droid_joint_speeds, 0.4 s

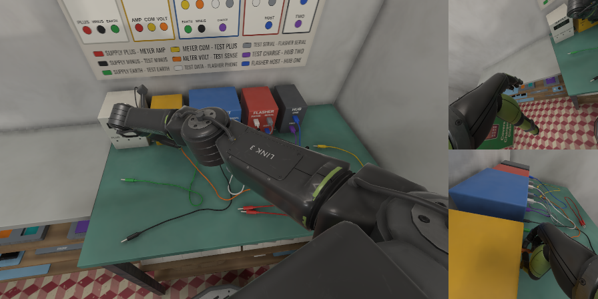R joints 76 -9 -104 23 -118 101 -12, 608 -152 37, 35 -24 -91, -57 -83 0, 0, tips 10 36 106, 19 54 108, 6 45 62, -10 43 56, -22 41 51. L joints 110 96 -86 142 81 -81 47, 332 327 258, 0 0 -100, -100 0 0, 96, tips 15 12 123, 21 -106 124, 4 -106 125, -13 -107 122, -28 -104 102. Torso joints 461. Base. Head -29 49. Camera 90 -35 576, 57 -32 -76, -49 -87 0

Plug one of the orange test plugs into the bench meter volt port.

[0.00, 0.00, 0.00, 0.00, 0.00, 0.00, 0.00, 0.92, -0.005, -0.035, 0.005, -0.006, 0.043, 0.013, 0.000, -0.001, 0.006, 0.000, -0.003, 0.003, 0.000, -0.003, 0.001, 0.00, 0.00, 0.00, 0.00, 0.00, 0.00, 0.00, 0.00, 0.000, 0.000, 0.000, 0.000, 0.000, 0.000, 0.000, 0.000, 0.000, 0.000, 0.000, 0.000, 0.000, 0.000, 0.000, 0.000, -0.001, 0.000, -0.001, 0.00, 0.00]
